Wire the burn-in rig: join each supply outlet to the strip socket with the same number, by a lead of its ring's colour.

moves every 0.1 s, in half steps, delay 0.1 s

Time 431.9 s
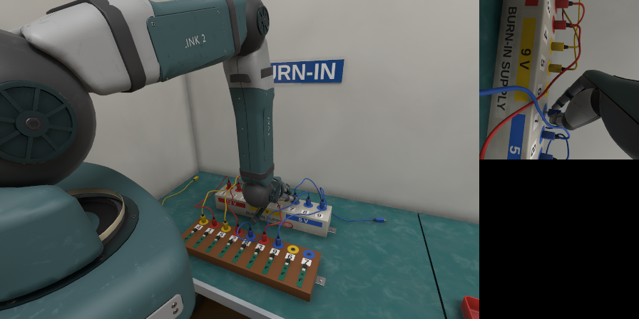C523 R538606416573564525482483597000t510536624i516556626m507545563e501487364

R502506499t508526489i505472487
R503508500t508528488i506470485
R504512499t508528488i505469485
R503512498
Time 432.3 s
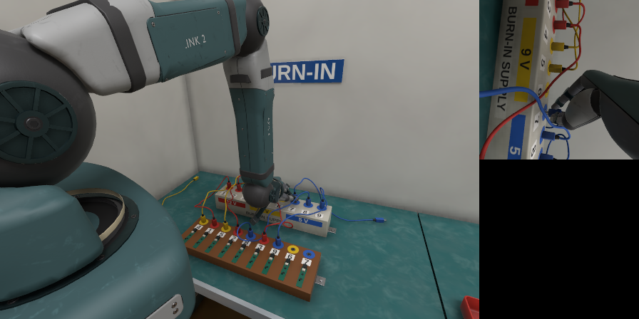C523 R538607416573563525482483597000t508538624i517557627m507545563e501488364

R504514495
hold
hold
hold
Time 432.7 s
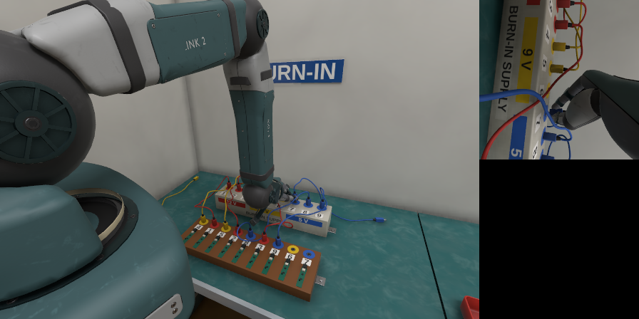C523 R538607416573563525481482597000t507540623i516557627m507545563e501489364

R507512492497502502500
R509514488t512528488i506465482
R510512490498502501500
R505510491t512528487i506464481
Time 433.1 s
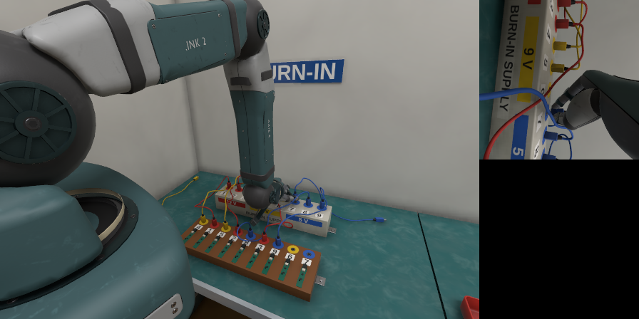C523 R539608416573564525482483597000t506541622i517558627m507545563e502489364

Ri506463481
hold
hold
R507512489
